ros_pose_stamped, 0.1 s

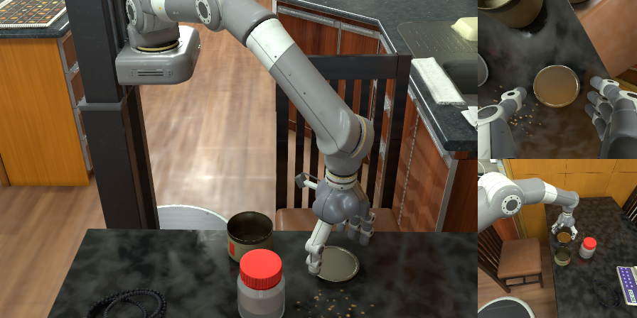R 519 -569 51, 1 2 -100, 64 77 2, 118, tips 0 -72 176, 30 70 178, 0 70 178, -30 70 178. Camera 380 -1390 804, -6 84 -54, 100 5 -3
pose: {position: {x: 0.5191, y: -0.5687, z: 0.0512}, orientation: {x: -0.342, y: -0.940, z: -0.009, w: 0.000}}
gripper: {position: 0.1183}
thumb: {thumb_x: 0.0000, thumb_y: -0.0720, thumb_z: 0.1760}
index: {index_x: 0.0303, index_y: 0.0696, index_z: 0.1784}
middle: {middle_x: 0.0000, middle_y: 0.0696, middle_z: 0.1784}
ring: {ring_x: -0.0303, ring_y: 0.0696, ring_z: 0.1784}

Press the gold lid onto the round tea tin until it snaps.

pose: {position: {x: 0.5201, y: -0.5679, z: 0.0320}, orientation: {x: -0.342, y: -0.940, z: -0.008, w: -0.001}}
gripper: {position: 0.1191}
thumb: {thumb_x: 0.0000, thumb_y: -0.0727, thumb_z: 0.1757}
index: {index_x: 0.0303, index_y: 0.0700, index_z: 0.1784}
middle: {middle_x: 0.0000, middle_y: 0.0700, middle_z: 0.1784}
ring: {ring_x: -0.0303, ring_y: 0.0700, ring_z: 0.1784}
